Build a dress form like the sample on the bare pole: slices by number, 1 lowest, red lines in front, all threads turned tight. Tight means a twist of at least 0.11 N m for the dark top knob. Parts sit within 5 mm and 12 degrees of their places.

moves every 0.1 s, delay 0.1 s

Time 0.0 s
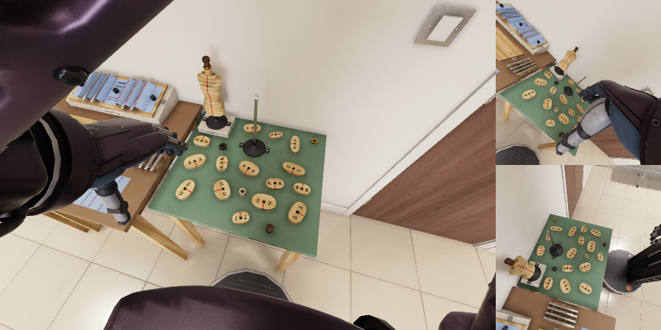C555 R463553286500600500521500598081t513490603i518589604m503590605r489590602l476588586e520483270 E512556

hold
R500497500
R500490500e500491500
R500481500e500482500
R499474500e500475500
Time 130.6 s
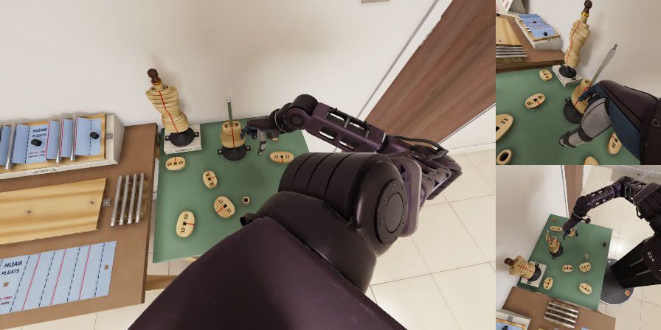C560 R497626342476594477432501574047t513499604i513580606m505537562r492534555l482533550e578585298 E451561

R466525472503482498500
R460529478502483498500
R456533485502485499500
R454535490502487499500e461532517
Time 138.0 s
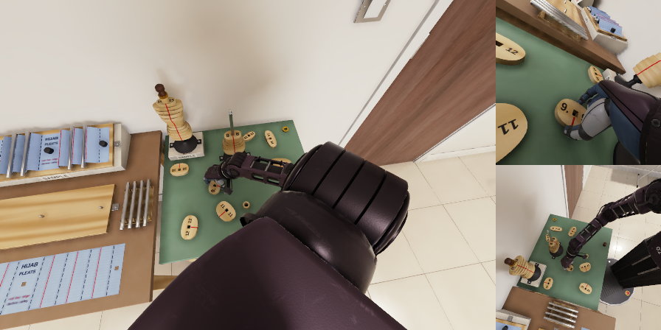C560 R463678332497600492406500535027t512513604i513566605m505538553r492535548l482534544e544613303 E451561

R499499499t501508499i501492499
Rt501500500i500499500
Rt500498500i500502500
Rt500496500i500504500
Rt500490500i500510500m500499502r500500502l500500501
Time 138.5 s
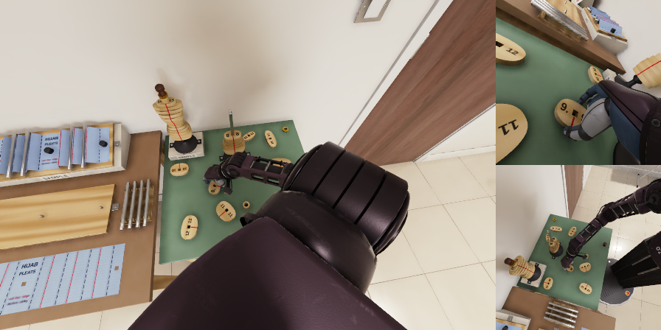C560 R463678332497600492406500535030t512511604i513568605m505538553r492535548l482534544e543613303 E451561

R499498500t500488500i500512500m500499505r500499504l500500503
R500494500499500500500t500491500i500508500m500498506r500499503l500499503
R500488501498500501500t500496500m500499506r500498503l501498503
R501486501495498502500m500500505r500499503l501499503
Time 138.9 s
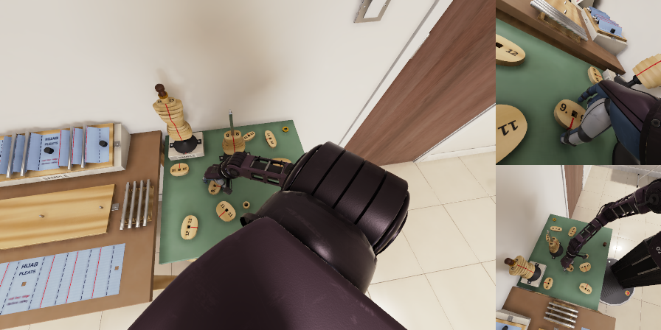C560 R463676333497600491406500535045t512500604i513579606m505536558r492534551l482534546e544612304 E451561

R500488501491497503500l501499502
R500493502487495504500
R500498502485494504500r500500501l500500501
R500500502484494504500l500500501
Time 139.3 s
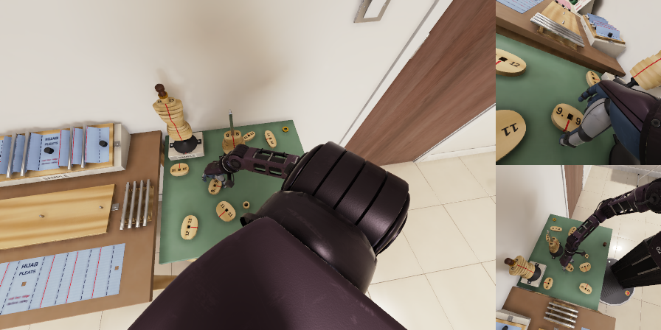C560 R463672333493598479405500531046t512499605i513579606m505536562r492533554l483532549e545608311 E451561

R500500502485495504500r500501501
R500499501488496504500l500500501
R500499500492497503500
R499500499495498501500
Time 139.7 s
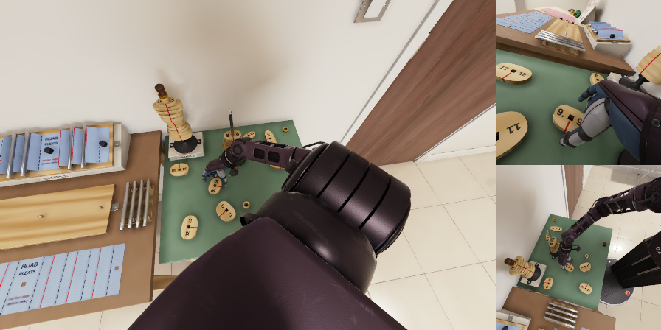C560 R463672333491592463403500525046t512499605i513579606m505536562r492534555l482532550e542607314 E451561

hold
hold
hold
R500506498500501500500t500505500i500496500
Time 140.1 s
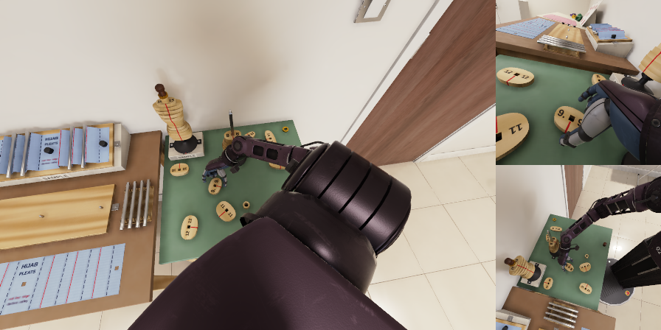C560 R463673333491591459403500523046t512499605i513579606m505536562r492534555l482532550e541607314 E451561

R499513498
R499515498500501500500i500496500
R499511499t500504500i500496500
R500506499
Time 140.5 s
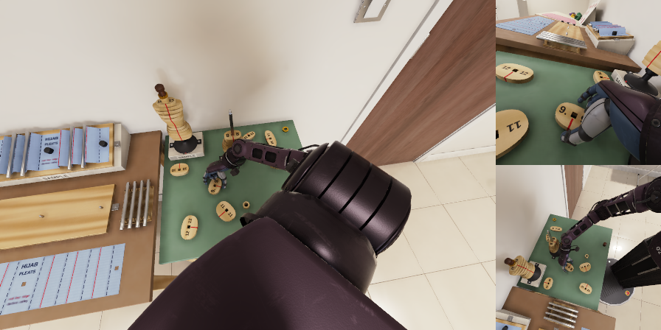C560 R463677333490590458403500524039t512504605i513574606m505536562r492534555l482532550e538609312 E451561

Rt500508500i500492500m500500498r500500499l500501499
R499500499t500501500i500498500m500500501r500500501l500501500
Rt500507500i500492500m500500499r500500499l500500499
Rt500498500i499503500m500500501r500500501l500500501
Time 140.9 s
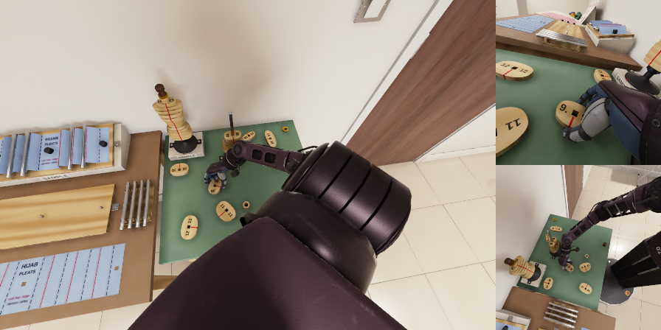C560 R463678332490590459403500524031t512509605i513569606m505536562r492534555l482533550e538609312 E451561

Rt500510500i499493500
Rt500501500i500497500
Rt501507499i501490499m500500499r500500499l500500499
Rt501512498i502485497m500500497r500500497l501500498
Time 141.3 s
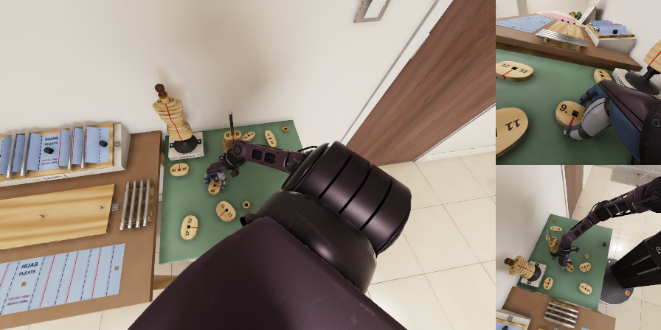C560 R463678332490591459403500524028t512511605i512566606m505536562r492534556l482533550e538609312 E451561

R500495500t501515498i502485497
R500487500500501500500t501517497i502484497m500500497l501500498
R501471502501504500500m500500497r500500498l500500498
R503453505500508500500r500500498
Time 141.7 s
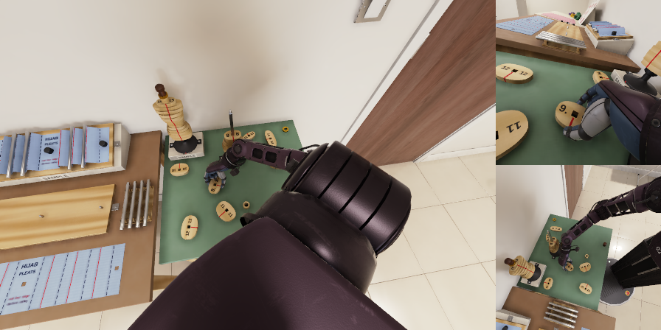C560 R463675333490591459403500525027t513511604i513565605m505537559r492534553l483533548e539609313 E451561

R505439508500513500500t501516498m500500497r500500498l500500498
R506431510500517500500
R506430512500520500500m500500498r500500498l500501498
R506428514500521500500t501517497m500500498r500500498e528470508
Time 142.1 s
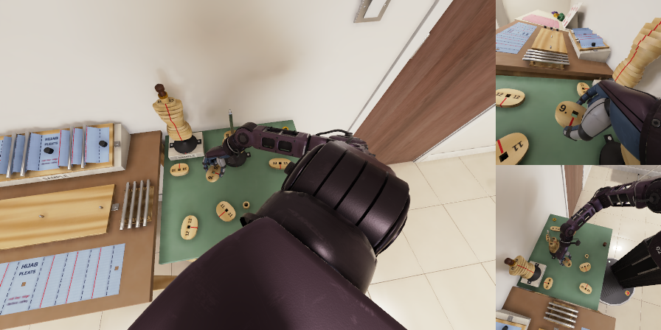C560 R465649337482591463411500545027t512511604i513565605m505537555r492534550l482533546e554596318 E451561

R507429515499523500500e524474505
R508430516499524500500m500501498r500501498l500501498e519477504
R510432518500526500500
R512434521500527500500
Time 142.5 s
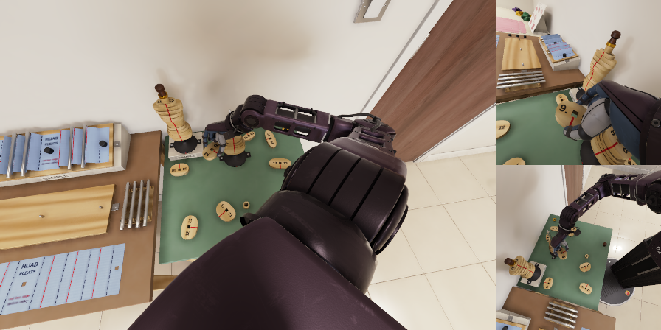C560 R468622344471591470429500570027t512512604i513565605m505537553r492534548l482535543e562587320 E451561

R516441524500527500500t502516498r499501499
R520450528500528500500
R523469533500528500500e509484503
R523488538500528500500e507491500
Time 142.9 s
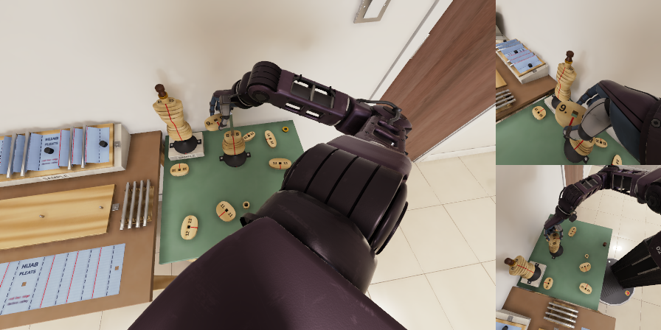C560 R474604352463591481454500589027t513511605i513565605m505538553r491535547l482535543e564582321 E451561

R520503536499524500500e503499498
R514510528500518500500e500506496
R508510517500511500500
hold
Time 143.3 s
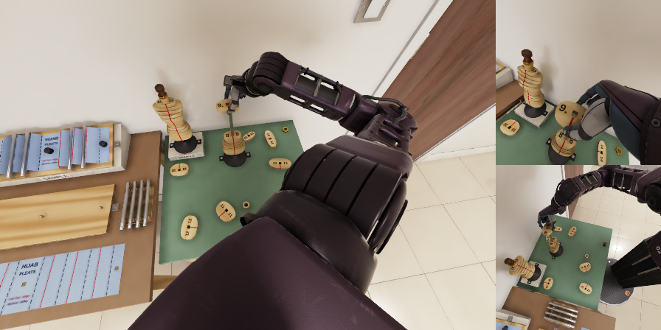C560 R481605366458591492482500598027t513512605i513565605m505538553r491535547l482535543e565581321 E451561

hold
hold
R499504500
R500508501
R500511500
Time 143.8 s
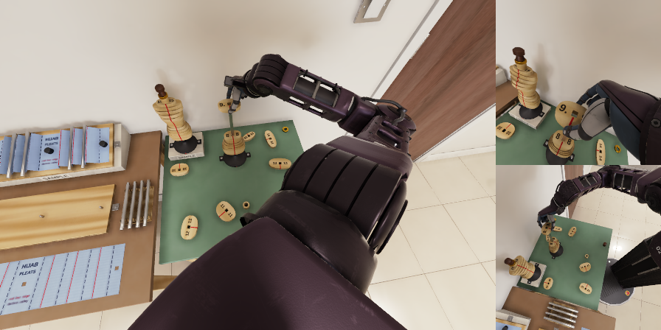C560 R482607367458591493483500599027t513512605i513565605m505538553r491535547l482535543e565582320 E451561

R500512499
R499512499
R499513499
R499516499
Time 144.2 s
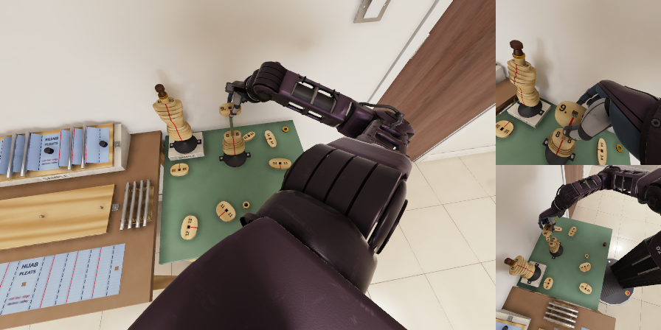C560 R482611367458591493483500599027t513512605i513565605m505538553r491535547l482535543e565584319 E451561

R499522499
R499533500
R499545500
R500550499
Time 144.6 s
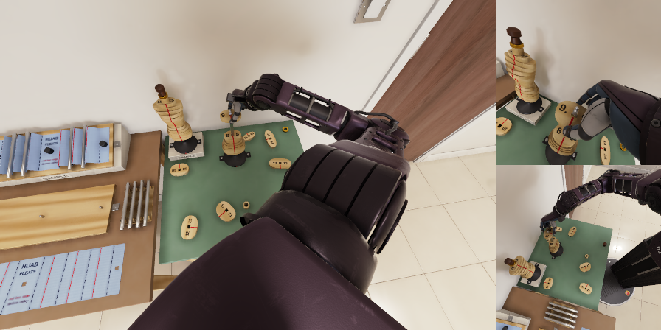C560 R482621367458591493483500599027t513511605i513565605m505538553r491535547l482535543e564590315 E451561

R500548499
R499537499
R499525499
R499513499
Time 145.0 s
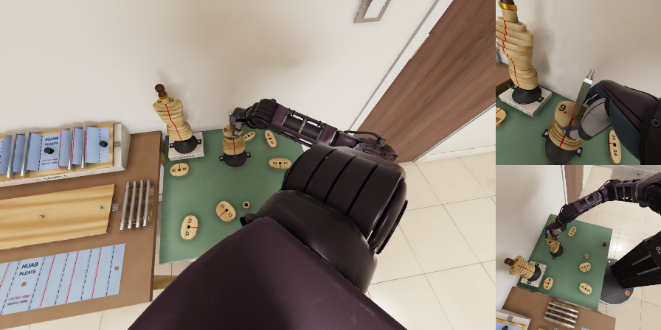C560 R482637367458591493483500599027t514511605i513565605m505538553r491535547l482535543e562596311 E451561

hold
hold
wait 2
R500499500t500513498i500489498r500501500
Rt500504500i500496500
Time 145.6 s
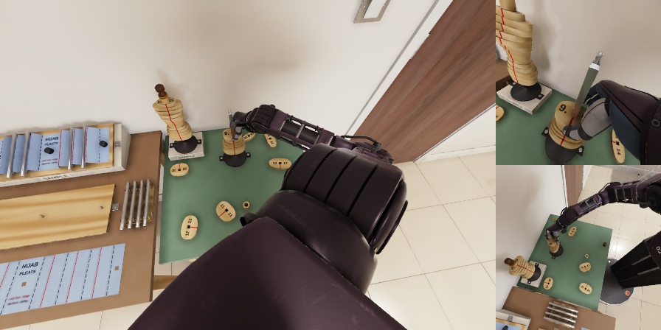C560 R482640367458591493483500599027t514511605i513565605m505538553r491535547l482535543e561598310 E451561

Rt500499500i500501500r500499500
Rt500497500i501503500r500499500
R499499499t500495500i500505500
R500498499t499484499i500518499m500499504r500500503l500499501
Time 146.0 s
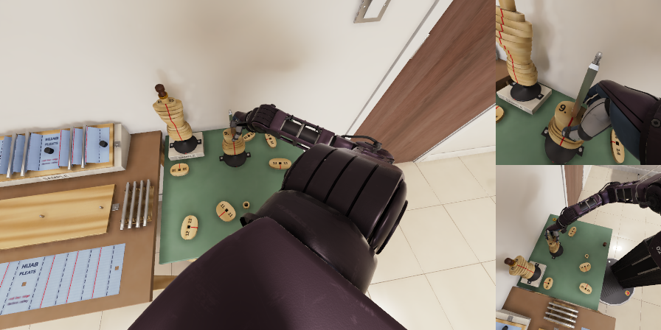C560 R482640367458591493483500599032t514508605i513568605m505538553r491535547l482535543e561598310 E451561

R504493499t499486500i500516500m500498506r500499503l500498505
R511486499t499491500i500511500m500499507r500499506l500499503e514485502
R523478493502498500500m500500505
R532472484503496499500m500501504l501500501
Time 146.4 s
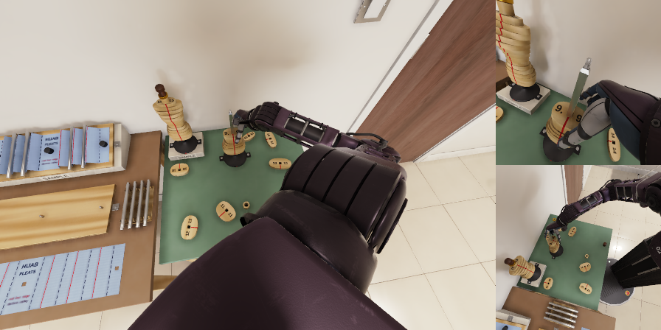C560 R485636367458591493483500599052t513495605i513584605m505536559r491534552l481533546e563596310 E451561

R529469468503494498500i500499500r500500502
R518470457502493497500r500500502
R500479454502492497500l500500501
R483490460502492496500l500500501
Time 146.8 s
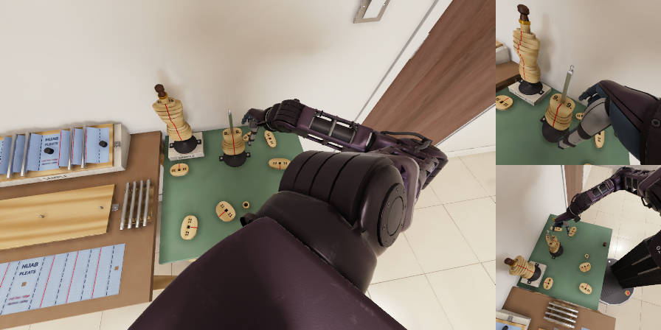C560 R494624353462592493474496597051t512496605i513583606m505537562r491534555l482533547e577585301 E451561

R463506471502493494500l500500501
R449519482502494493500l500500501
R441531493503495493500l500500501
R438537499503496492500l500500501
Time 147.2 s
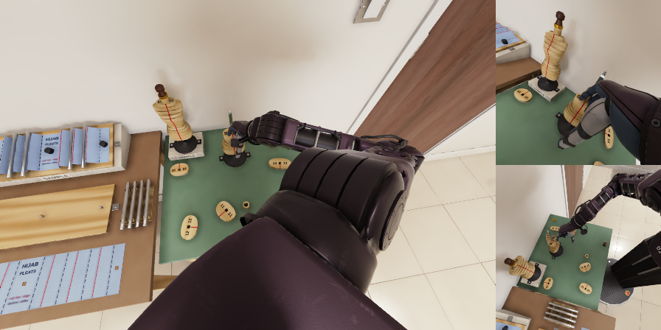C560 R478630344470595493466496594052t512496605i513583606m505537562r491534555l482533549e565595308 E451561

R437540503504496490500
R437542505505497488500
R438544506505498486500l501500501
R439545506506498484500
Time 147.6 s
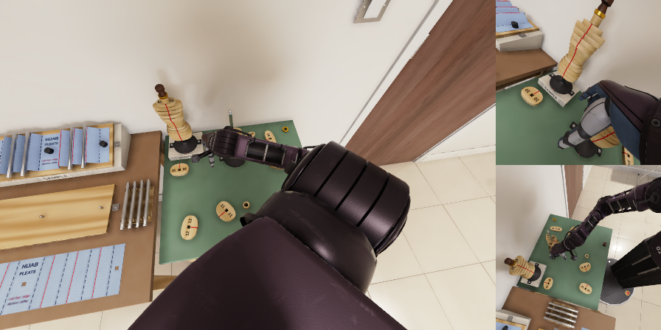C560 R456646347485599498462496593052t512496605i513583606m505537562r491534555l482533549e538610311 E451561

R440546506507498481500
R442546505508498479500
R447544503508499478500
R452540501508499477500
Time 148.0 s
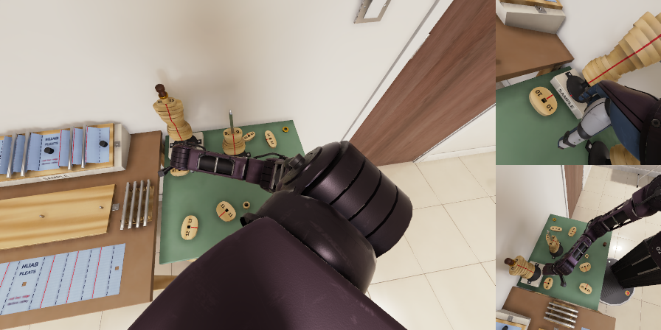C560 R435663350511599507459498591052t512496605i513583606m505537562r491534556l482533550e506614309 E451561

R464531499506499481500
R475522498505499486500
R488512498503500492500
hold
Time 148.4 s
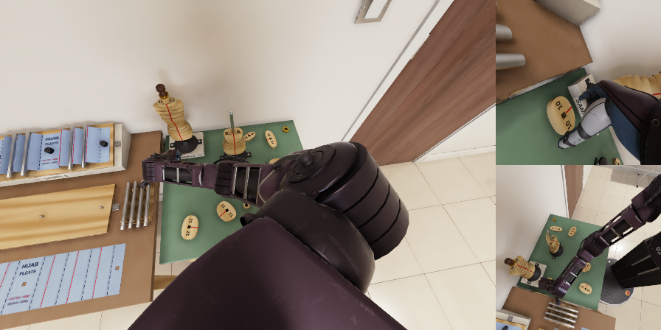C560 R425672350531594514458500591052t512496605i513583606m505537562r491534556l482533550e484608305 E451561

hold
hold
hold
hold
hold
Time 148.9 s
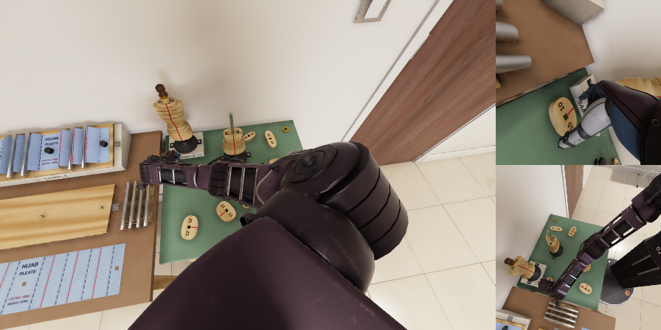C560 R425673350531594514459500591052t512496605i513583606m505537562r491534556l482533550e483608305 E451561

hold
R501500498
hold
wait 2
R501507499t500504500i500496500
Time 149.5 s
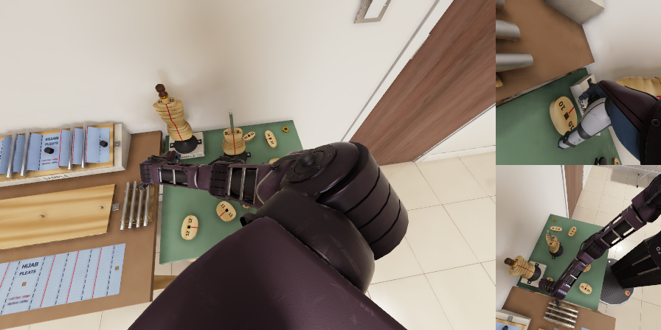C560 R425673350531594514459500591052t512496605i513583606m505537562r491534556l482533550e483608305 E451561

R501514499
R501515499i500496500
R500511499t500503500i500496500
Rt500503500
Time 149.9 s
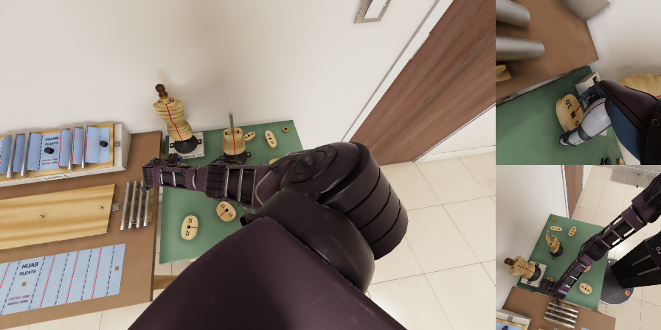C560 R425678350531594514459500591045t513500605i513578606m505537562r491534556l482533550e481608304 E451561

Ri500497500
Ri499500500
Rt500503500i500496500
Rt500501500i500501500
R500500499t500502500i500496500
Rt500508500i500492500
Rt500509500i500490500
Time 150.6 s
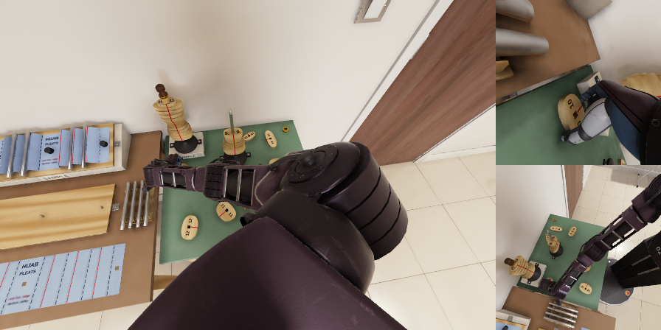C560 R425678350531594514459500591039t513504605i513573606m505537562r491534556l482533550e480607303 E451561

Rt500509500i500491500
Rt500500499i500498500
Rt501506499i501492499m500500498r500500498l500500499
Rt501512499i502487498m500500497l500500498
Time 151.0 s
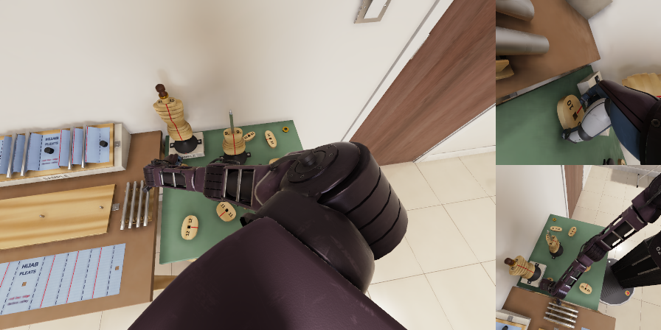C560 R425678350531594514459500591034t513506604i512569606m505537562r491534555l482533550e480607303 E451561

Rt501514499r500500497
R500496499500498500500t501518499i501484498m500500497l501500498
R499490499500494500500t501518498m500500497r500500498l501500498
R498484501500486500500r500500498
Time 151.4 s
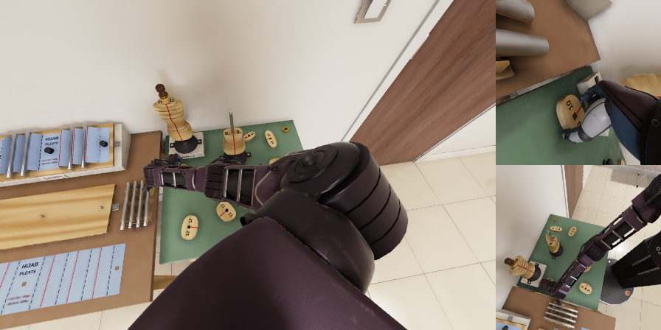C560 R425677350531594515456500590032t513507605i513568605m505537558r492534552l483533547e482608304 E451561

R498481502500475500500m500500497r500500498l500500498
R497481503500465500500e539504525
R497484503500460500500m500500498r500500498l500500498e539498529
R497487503500458500500m500500498r500500498e535492531
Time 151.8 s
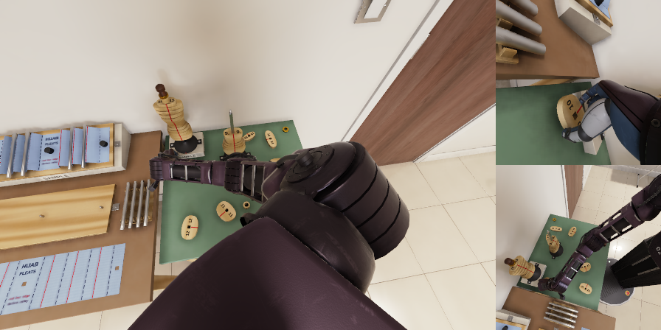C560 R424670352523594526425500566032t513508604i512568605m505537555r492533550l482533545e495610312 E451561

R497489502500457500500e530486531
R498491501499457500500
R499493500499456500500t500516498m500501499r500501499l500501499
R502496499499458500500
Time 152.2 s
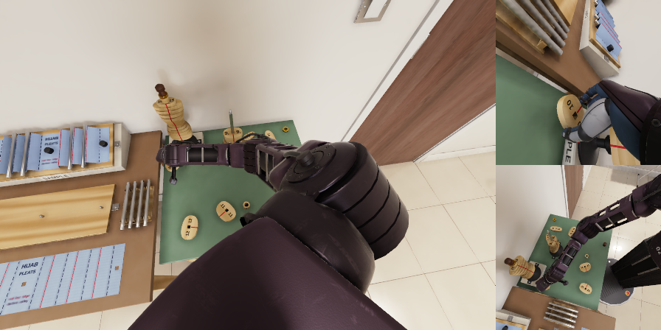C560 R422667352506594534401501515032t513508604i512568605m505537553r492533549l482533544e505603323 E451561

R503498498499462501500
R504499498499468501500
R505500497500473500500r500501499l500501499
R506501497500477500500
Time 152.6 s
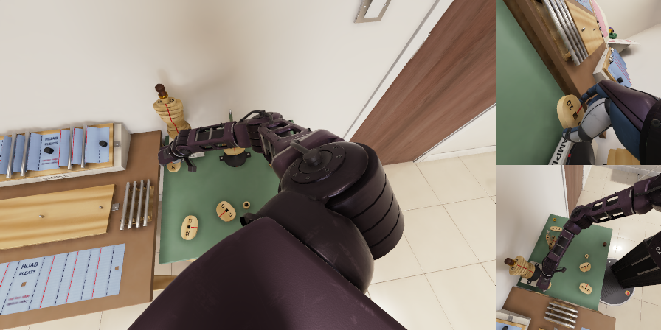C560 R423667351490594533404500471032t512508604i512568605m505538553r492534548l482534543e506594332 E451561

R506502496500478500500
R506502494500478500500
R508504490499475500500r499501499
R511507487499470500500
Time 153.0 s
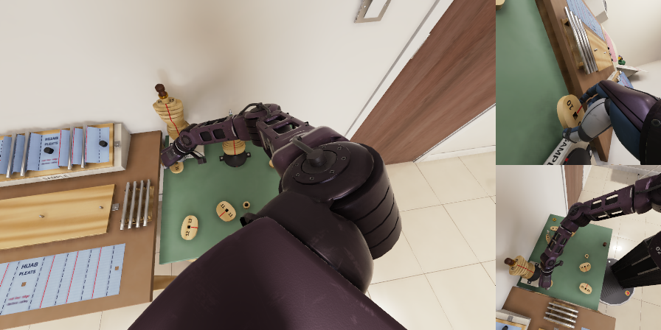C560 R426668349482594529417501444032t512508604i512568605m505538553r492535547l482535543e505593333 E451561

R514510484499464501500
R516514482500462501500
R516517482500465500500
R513518485501473500500
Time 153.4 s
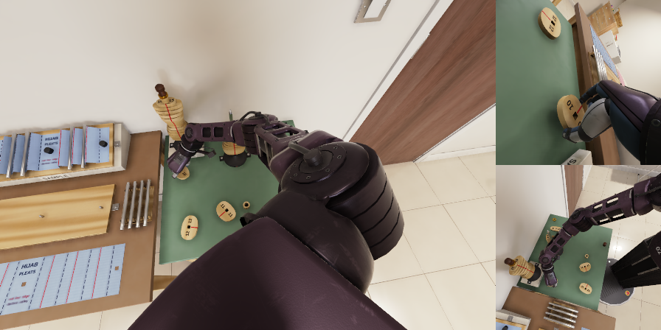C560 R431673343470594517450500413032t512508604i512568605m505538553r491536547l482535543e501597328 E451561

R508517490500483500500
R504512495500492500500
hold
R500501499501499500500
